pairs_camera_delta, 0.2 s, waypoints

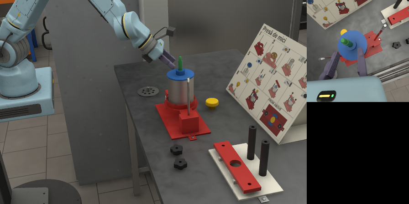R 60 -125 1322, 74 61 28, -6 48 -88, 46. Base. Camera 736, -5 -88 -47

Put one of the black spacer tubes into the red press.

position x=-16 y=+3 z=-4 rotation rx=+0.0 ry=+0.0 rz=+0.1
